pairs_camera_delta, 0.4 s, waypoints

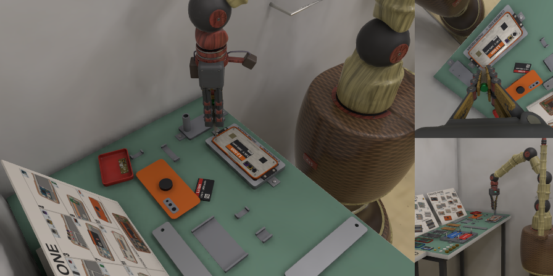R 17 -51 904, 5 69 72, -7 72 -69, 10. Base. Camera 1567, -4 -69 -72

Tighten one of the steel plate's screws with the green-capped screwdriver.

position x=+0 y=+2 z=-2 rotation rx=-2.1 ry=-37.5 rz=-39.2 grip=-10 | base forward=+0 left=+0 turn_left=+0.0
